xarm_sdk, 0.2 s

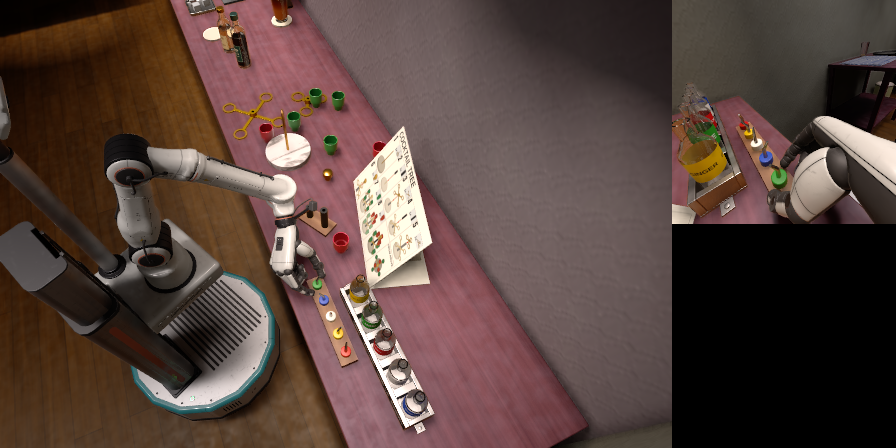R 311 -429 43, 14 -63 -77, -98 -21 0, 24, tips 21 34 176, 22 99 178, 9 62 106, -14 57 94, -30 55 85. Base. Camera -49 -840 1235, 40 35 -85, 65 -76 -1
arm.set_servo_cartesian([310.5, -429.2, 43.0, -179.8, -40.1, -77.7])
arm.set_gripper_position(152)
arm.move_thumb(21.3, 34.4, 176.4)
arm.move_index(21.6, 98.5, 177.9)
arm.move_middle(9.0, 61.6, 105.7)
arm.move_ring(-13.7, 56.7, 94.1)
arm.move_little(-30.5, 55.3, 84.8)
base.move(0.0, 0.0, 0.0)

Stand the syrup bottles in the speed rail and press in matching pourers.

arm.set_servo_cartesian([310.6, -429.1, 42.9, -179.8, -40.0, -77.7])
arm.set_gripper_position(120)
arm.move_thumb(21.3, 39.4, 176.4)
arm.move_index(21.6, 93.5, 177.9)
arm.move_middle(8.9, 61.5, 105.8)
arm.move_ring(-13.8, 56.7, 94.3)
arm.move_little(-30.1, 55.4, 85.4)
base.move(-0.1, -0.2, 0.0)
